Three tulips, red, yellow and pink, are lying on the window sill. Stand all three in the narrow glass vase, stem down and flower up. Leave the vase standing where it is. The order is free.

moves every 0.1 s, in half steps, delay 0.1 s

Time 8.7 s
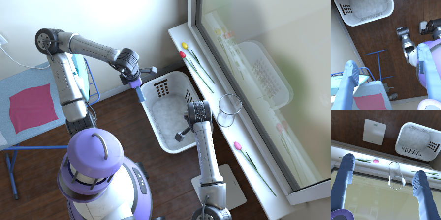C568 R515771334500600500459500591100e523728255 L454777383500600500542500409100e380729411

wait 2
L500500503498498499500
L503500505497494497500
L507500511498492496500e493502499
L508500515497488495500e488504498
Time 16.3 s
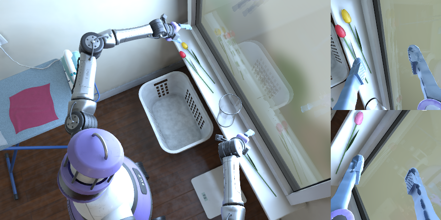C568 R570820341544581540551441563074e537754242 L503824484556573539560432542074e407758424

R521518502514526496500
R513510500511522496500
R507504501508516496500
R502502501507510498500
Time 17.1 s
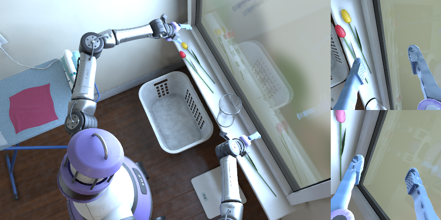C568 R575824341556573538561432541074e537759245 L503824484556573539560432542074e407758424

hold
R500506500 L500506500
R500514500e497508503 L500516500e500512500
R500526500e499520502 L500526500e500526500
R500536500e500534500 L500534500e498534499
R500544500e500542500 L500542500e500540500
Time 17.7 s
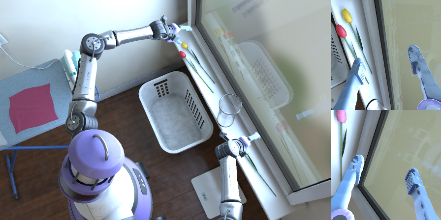C568 R575829342556573538561432541074e537763245 L503829484556573539560432542074e407763424

R500552500e500546503 L500552500e503546500
R500550500e500546503 L500550500e502546501
R500540500e500540500 L500540500e500540500
R500538500e500540500 L500538500e500540500
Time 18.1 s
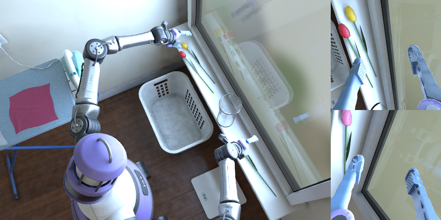C568 R575840342556573538561432541074e537773245 L503839484556573539560432542074e407773424

R500542500e500542500 L500542500e500542500
R502540501e500540500 L500540500e500540500
R500538500e500540500 L500540500e500540500
R498540499e500542500 L500542500e500542500
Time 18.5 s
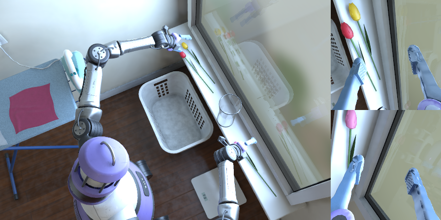C568 R575848342556573538561432541074e537782245 L503848484556573539560432542074e407782424

R500544500e500544500 L500544500e500542500
R500540500e500542500 L500540500e498540499
R500542500e500542500 L500540500e500542500
R500542500e500542500 L500540500e500542500
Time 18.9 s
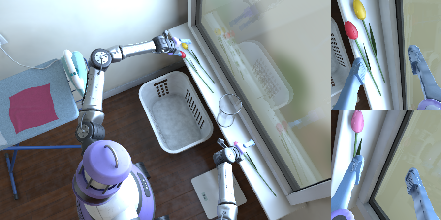C568 R575858341556573538561432541074e537792245 L503858484556573539560432542074e407791424

R500542500e500542500 L500540500e500542500
R500542500e500542500 L500544500e500544500
R500544500e500544500 L500546500e500544500
R500540500e500540500 L500540500e500540500
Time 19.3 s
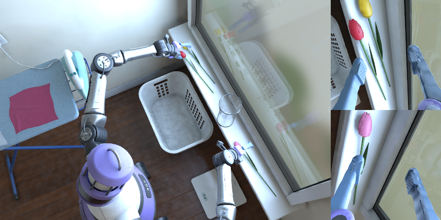C568 R575866341556573538561432541074e537799245 L503866484556573539560432542074e407798424

R500540500e500540500 L500538500e498540499
R500536500e500540500 L500536500e497542500
R500530500e500534500 L500530500e497538500
R500518500e498522499 L500520500e497524500
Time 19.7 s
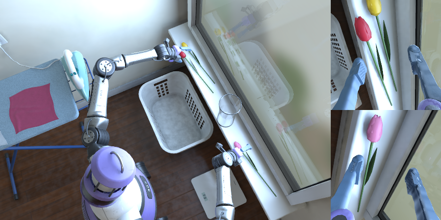C568 R575876342556573538561432541074e537809245 L503876484556573539560432542074e407809424

R500508500e500510497
hold
hold
hold
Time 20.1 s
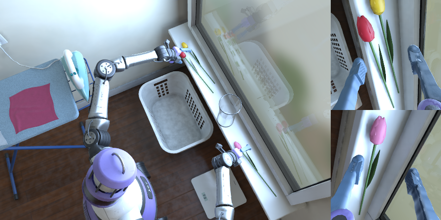C568 R575877342556573539561432541074e537811245 L503877484556573539560432542074e407811424

R503514500500500500460 L500514500500500500460
R504528501498500499460 L500528503501500498460e503520503
R507544504498500499460 L505544507501500498460e507538504
R509550505500500500471 L506552508500500500460e516542503
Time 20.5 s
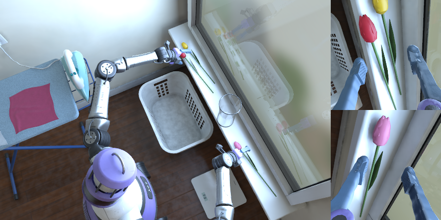C568 R576883342557573538560432541034e537814246 L503883485556573539560432541052e408815424

R510540506 L509542505500500500478e517532501
R509524505 L509522505
R506512502 L506510505
R503508503 L505506504
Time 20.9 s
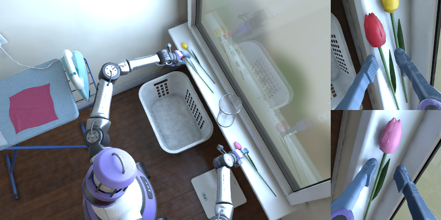C568 R578889343557573538561432541031e537818248 L505889486556573539560432541030e411820424

L502504501
hold
hold
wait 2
R504502501500502500500 L503502503
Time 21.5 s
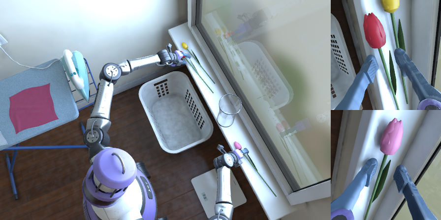C568 R578889343557573538561432541031e536818249 L505889486556573539560432541030e411820424

R507504504 L506504505
R507508504500502500500 L507508504
R507506504 L505508504
R506506505 L505506504
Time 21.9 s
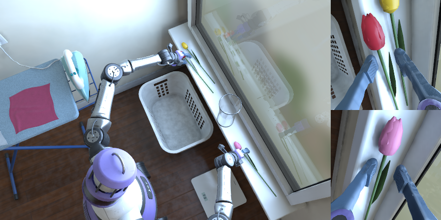C568 R580890344557573537561432540031e536820250 L506890487556573539560432542030e413821424

R498500499 L500500500
hold
hold
hold
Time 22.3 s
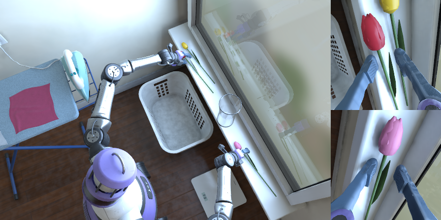C568 R580890344557573537561432540031e536819250 L506890487556573539560432541030e413821424

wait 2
R502500501
R503502503
R503506503
R503508503
R500500500
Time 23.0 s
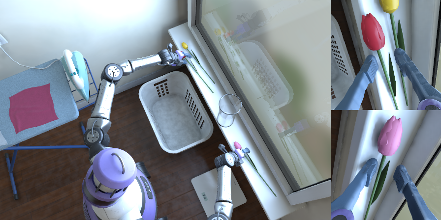C568 R580890344557573537561432540030e536820250 L506890487556573539560431541030e413821424

hold
R500502500
hold
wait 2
R497504500500500500490 L500504497500500500490
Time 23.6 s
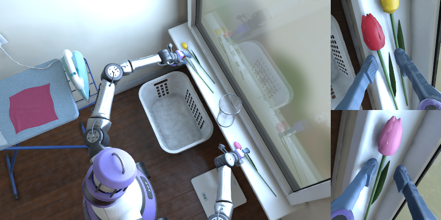C568 R580890344557573537561432540030e536820250 L506890487556573539560432541030e413821424

R494508500500500500481 L500508497500500500481
R496512499 L500510497
R502510501 L503512500
R506506502 L505508504
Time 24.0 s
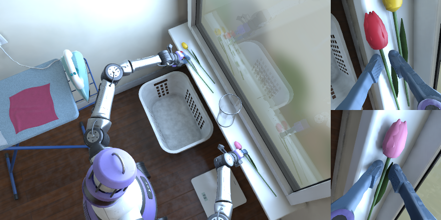C568 R579892344557573537561432540011e536821250 L506892487556573539560432542011e413821424

R506506505 L506506505
L505506504
hold
hold
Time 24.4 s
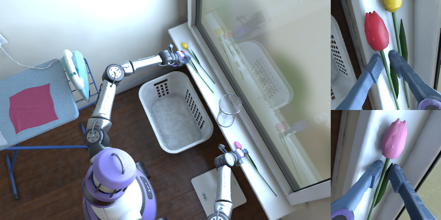C568 R580892344557573537561432540011e536821251 L507892487556573539560431541011e415822424

R502506501500500500496 L500506500499500502496
hold
L502506501500500500500
R502502501499500502497
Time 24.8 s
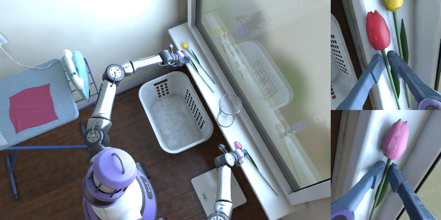C568 R580893344557573538561432540005e536821251 L507892487556573539560432542005e415822424

L500502500500500500497
R500502500
hold
hold
